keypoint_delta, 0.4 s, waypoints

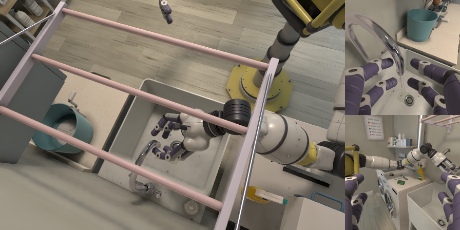R -13 723 757, 58 9 -81, -81 0 -59, 202, tips 29 -117 235, 29 116 235, -29 116 235, -29 -116 235. L -146 844 170, -79 61 -8, -10 0 99, 44, tips 30 33 234, 29 -37 235, -29 -27 232, -29 27 232. Camera 1946, -11 94 31, 99 12 0

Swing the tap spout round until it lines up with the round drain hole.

R500500500 L560490510495500551506500449t500527500i500477500m500467502r500533502
